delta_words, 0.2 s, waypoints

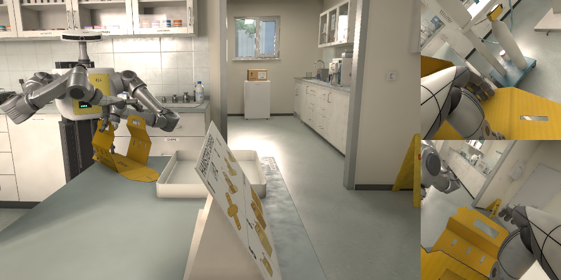R -368 232 1342, 22 94 25, 74 -32 59, 104, tips 6 -40 114, 25 142 112, 7 143 112, -11 143 108. L -490 398 1481, 5 100 -1, 34 -1 94, 70, tips 12 -8 134, 26 -94 136, 7 -94 135, -11 -94 131. Base. Camera 1236, 0 22 97, 100 2 0

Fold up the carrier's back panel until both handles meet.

R right 32 down 3 near 15 tipnear 4 tipleft 4t500498498i500500500m500500500r500500500 L down 8 away 1 tipaway 1 tipright 1 open 2t500500500i501496500m500500500r500500500 B500500500
